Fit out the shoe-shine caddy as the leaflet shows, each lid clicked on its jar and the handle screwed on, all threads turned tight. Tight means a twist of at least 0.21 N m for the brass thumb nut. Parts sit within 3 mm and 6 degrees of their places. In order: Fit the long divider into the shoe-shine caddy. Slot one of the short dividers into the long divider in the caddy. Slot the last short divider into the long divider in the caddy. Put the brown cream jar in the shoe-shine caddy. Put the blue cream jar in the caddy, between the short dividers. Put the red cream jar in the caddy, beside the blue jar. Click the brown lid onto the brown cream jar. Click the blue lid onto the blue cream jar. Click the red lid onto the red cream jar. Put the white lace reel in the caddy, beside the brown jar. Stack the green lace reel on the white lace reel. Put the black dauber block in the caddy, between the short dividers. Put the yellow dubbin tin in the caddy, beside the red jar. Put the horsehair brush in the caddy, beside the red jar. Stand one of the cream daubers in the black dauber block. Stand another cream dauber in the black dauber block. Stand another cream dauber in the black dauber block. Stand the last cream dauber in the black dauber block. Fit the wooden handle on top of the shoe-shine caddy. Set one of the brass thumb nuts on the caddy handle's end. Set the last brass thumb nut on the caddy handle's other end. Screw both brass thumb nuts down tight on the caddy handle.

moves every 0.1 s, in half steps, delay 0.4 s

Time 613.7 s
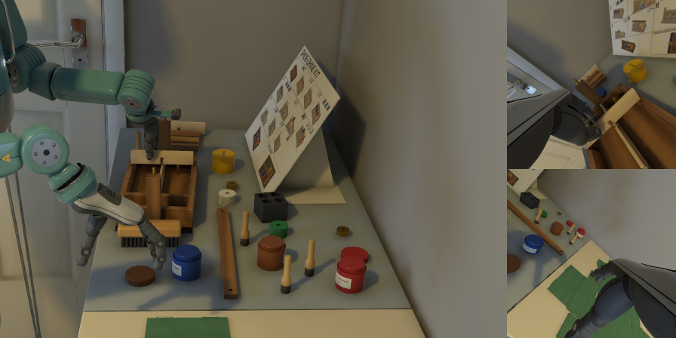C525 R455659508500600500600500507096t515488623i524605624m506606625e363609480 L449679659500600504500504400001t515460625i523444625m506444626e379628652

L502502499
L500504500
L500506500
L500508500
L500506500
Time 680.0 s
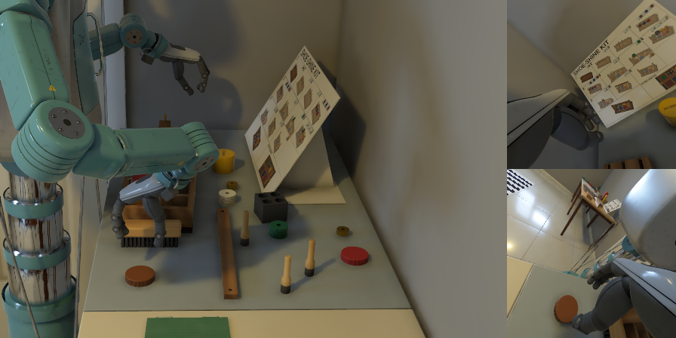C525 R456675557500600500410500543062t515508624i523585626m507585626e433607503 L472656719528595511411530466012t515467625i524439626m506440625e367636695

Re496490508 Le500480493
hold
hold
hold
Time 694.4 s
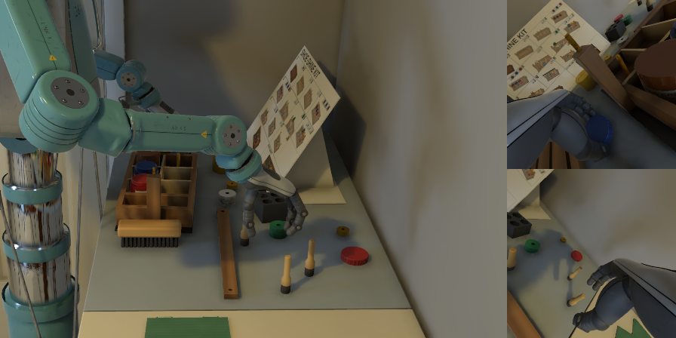C525 R516667552500600500596500527056t515511624i523582625m506582625e435598507 L458696700500600500400500510052t515488625i524421626m506421626e368621711

L502496499t501473495i499514498m500515497
L506478495500502500500
L514460489500504500500i498514498
L533448475500508500500m500514496
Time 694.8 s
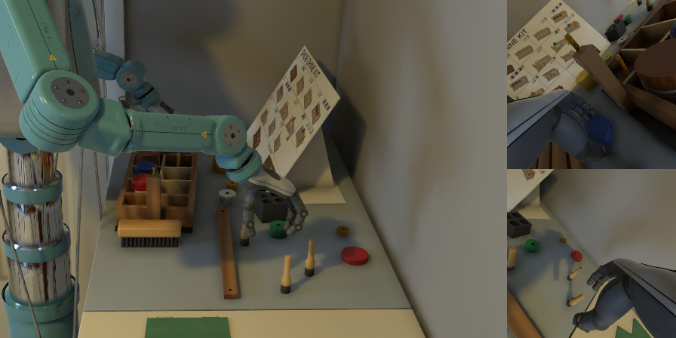C525 R516667552500600500596500527056t515511624i523582625m506582625e435598507 L458696700500600500400500510050t515487624i524422625m506422625e368621711

L554442459500514500500
L565442450500518500500
L565446443500522500500
L563460434500526500500
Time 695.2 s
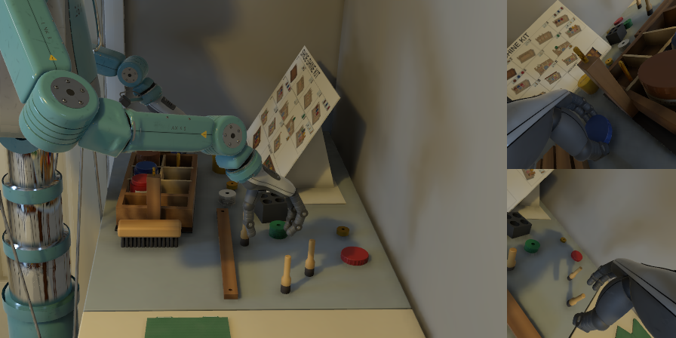C525 R516667552500600500596500527056t515511624i523582625m506582625e435598507 L459693700500600500401500511048t515486624i525423625m506423625e368620711

L560474427497530500500
L546484422497534500500
L527488424499534498500
L501492426500534500500
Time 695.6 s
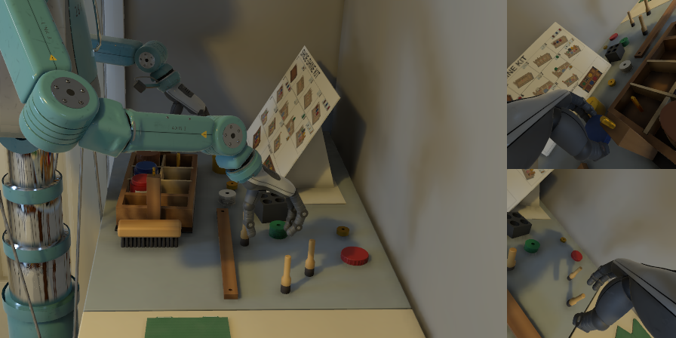C525 R517667552500600500596500527056t515511624i523582625m506582625e435598507 L472680689500600500403500524048t515486624i524423625m506423625e379623712

L478494431499536498500
L453494438499536498500
L432494444500534500500e475498507
L417496450498532501500e462496509
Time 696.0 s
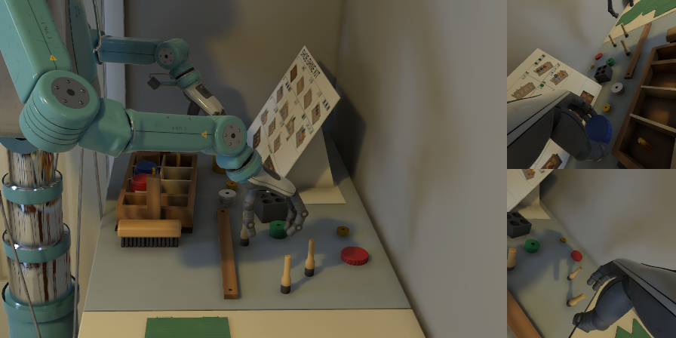C525 R517667552500600500596500527056t515511624i523582625m506582625e435598507 L482675673500600500411500546048t515486624i524423625m506423625e394626711

L408496459498528501500
L407500468498524501500
L412504474500522500500
L434512483500516500500
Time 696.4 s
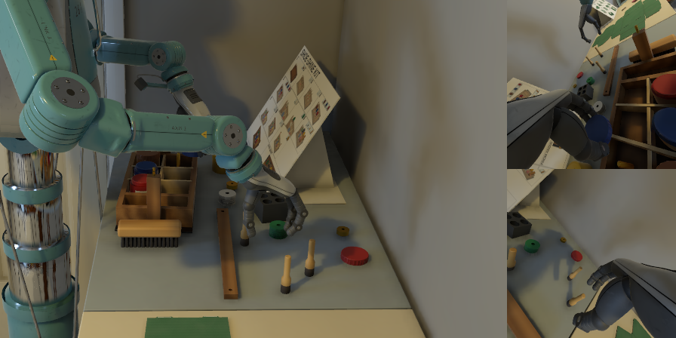C525 R517667552500600500596500527056t515511624i523582625m506582625e435598507 L473674659501600500426500567048t515486624i524423625m506423625e393625712

L460518490498508501500t502472494
L482514496498504501500
L494506499
hold
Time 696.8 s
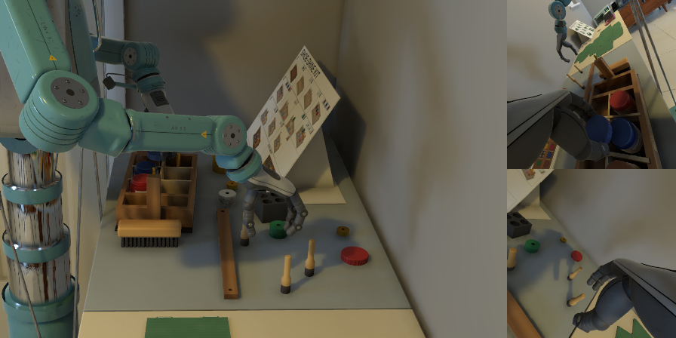C525 R516667552500600500596500527056t515511624i523582625m506582625e435598507 L453674652501600500440501580048t515486624i524423625m506423625e383623715

hold
L501506502498500501500
L501512502497500502500
L500514500
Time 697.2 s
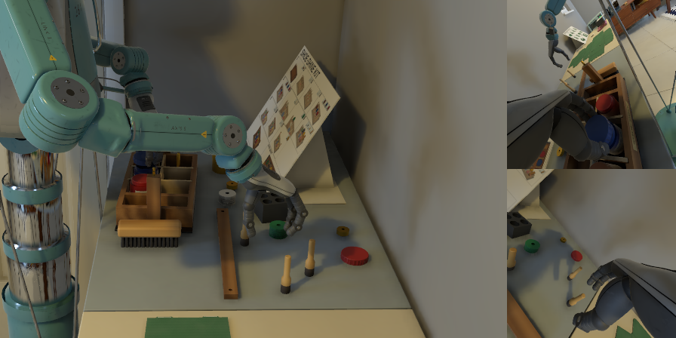C525 R516667552500600500596500527056t515511624i523582625m506582625e435598507 L448676650500600499444501583048t515486624i524423625m506423625e380622716

L500514500
L500512500
L500512500
L500512500
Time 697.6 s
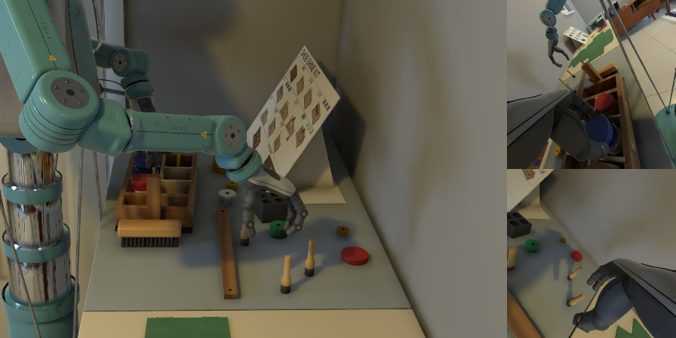C525 R516667552500600500596500527056t515511624i523582625m506582625e435598507 L448678651499600498444502583048t515486624i524423625m506423625e381622717

L500510500
L500510500
L500514500
hold
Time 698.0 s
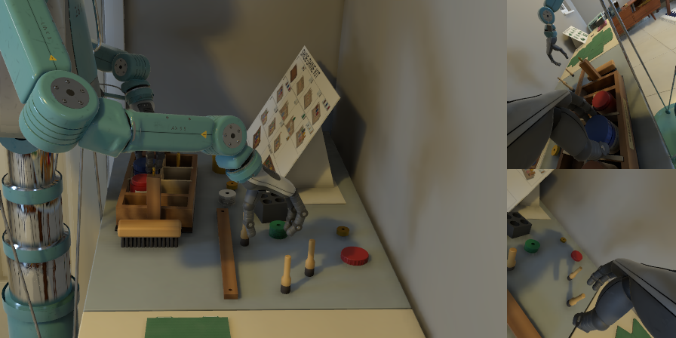C525 R516667552500600500596500527056t515511624i523582625m506582625e435598507 L448681651499600497444502583048t515486624i524423625m506423625e381622716

hold
L498504501
L498498501
L498496501
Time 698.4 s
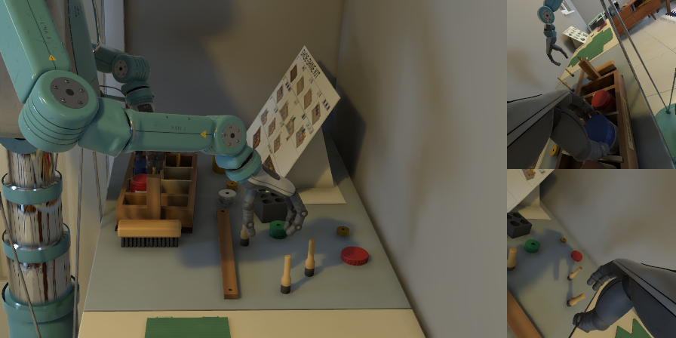C525 R516667552500600500596500527056t515511624i523582625m506582625e435598507 L448682650500600497444502583048t515486624i524424625m506424625e381622716

hold
hold
hold
hold
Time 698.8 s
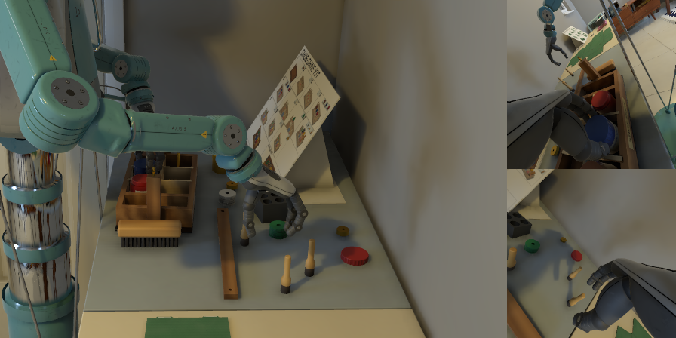C525 R516667552500600500596500527056t515511624i523582625m506582625e435598507 L448681650499600497444502583048t515486624i524423625m506424625e381622716

hold
Lt501486498i499506499m500507498
Lt501500500i500501500m500501500
Lt500501500i500499500m500499500
Lt500501500i500498500m500498500
Lt500501500i500498500m500498500
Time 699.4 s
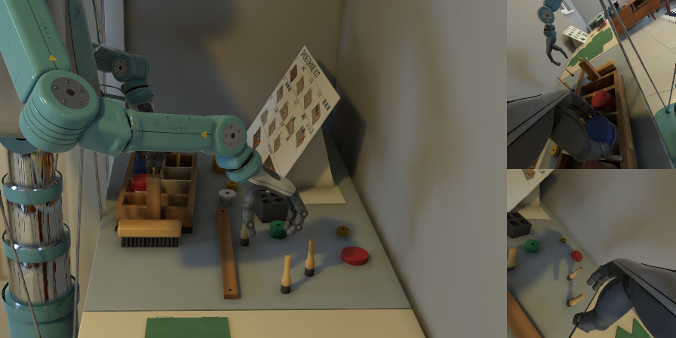C525 R516667552500600500596500527056t515511624i523582625m506582625e435598507 L448681651499600497444502583048t515486624i524423625m506424625e381622716

Lt500502500i500497500m500497500
Lt500502500
hold
R509492506t500497500i500503500m500503500 L502488499t500499500m500499500
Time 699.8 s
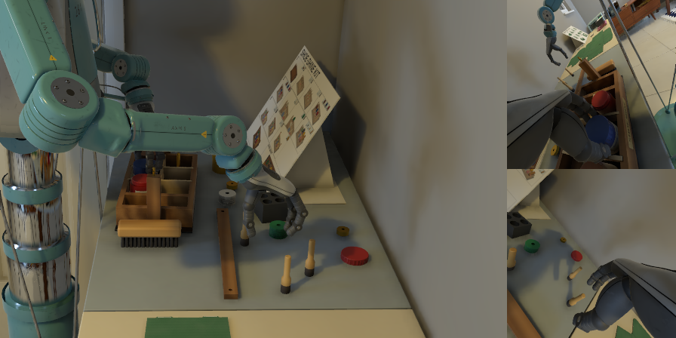C525 R516667552500600500596500527056t515511624i523582625m506582625e435598507 L448681651499600497444502583053t516489624i524421625m506421625e381622716

R526478518500504500500 L504466499500498500500t500498500
R545460533500506500500 L525452503500492500500i499499500
R561446547500508500500 L553454507502484499500t500498500
R570438552500508500500 L580460512502476496500e534520469
R573436553500508500500 L595464516502470493500e541522461
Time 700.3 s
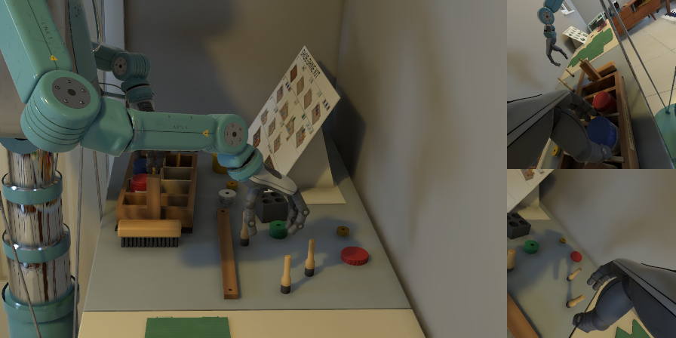C525 R518666553500600500597500526058t515510624i523584625m506583625e435598507 L448679650499600497444502583057t515491624i525419625m506419625e381622717

R572436551500510500500 L600464522502468493500e545520463
R570438552500510500500 L597462529502464493500
R560446545500508500500 L589462538503462490500
R544460534 L580462542503464490500
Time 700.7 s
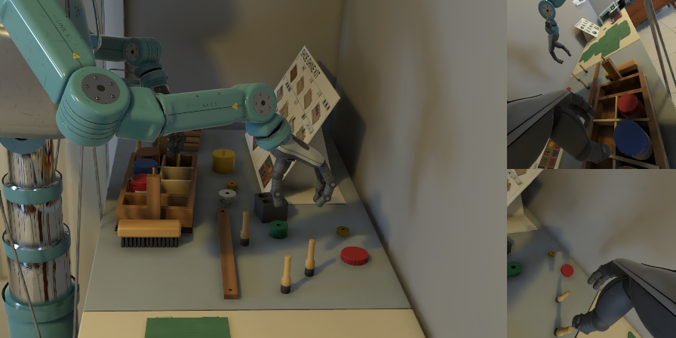C525 R531654563500600500598500521061t515509624i523585625m506585625e445598515 L461670652502600498433502574055t516489624i524418625m506419625e385624714

R526476521499502498500 L569462548501464492500
R510490507499502498500 L560462552500462490500
L549462558502462489500
L539462564500464490500
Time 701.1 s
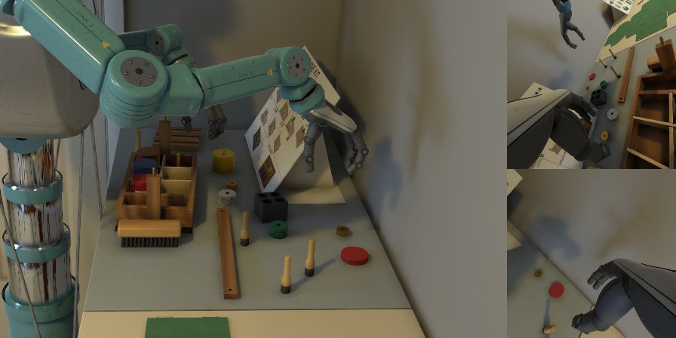C525 R545642573499600500599501514061t515509624i523585625m506585625e458595528 L481662659507600501416505554055t516489624i524418625m506419625e395628706

R500500500 L527462572500464490500
L519462578499464488500
L507464582499464488500
L497464588497464490500
